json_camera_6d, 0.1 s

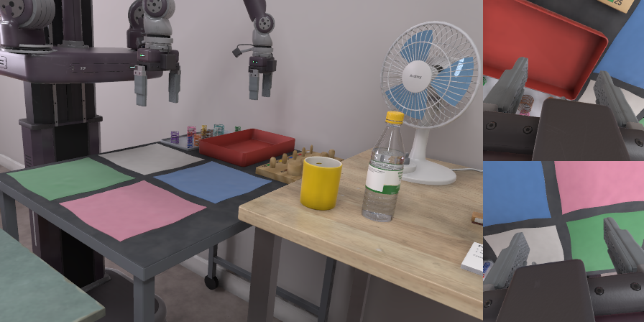R -211 -156 1043, -7 95 30, -62 19 -76, 94. L 62 -221 1369, -4 96 29, -48 23 -85, 84. Base. Camera 421, 7 -95 -30
{"right": {"position": [-0.211, -0.156, 1.043], "rotation": [0.779, 0.239, -0.580, -0.623, 0.191, -0.758], "gripper": 0.094}, "left": {"position": [0.062, -0.221, 1.369], "rotation": [0.879, 0.173, -0.445, -0.475, 0.234, -0.848], "gripper": 0.084}, "base": [0.000, 0.000, 0.000]}

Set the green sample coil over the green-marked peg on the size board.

{"right": {"position": [-0.211, -0.156, 1.043], "rotation": [0.779, 0.238, -0.580, -0.623, 0.191, -0.758], "gripper": 0.094}, "left": {"position": [0.067, -0.220, 1.407], "rotation": [0.940, 0.104, -0.324, -0.340, 0.259, -0.904], "gripper": 0.079}, "base": [0.000, 0.000, 0.000]}
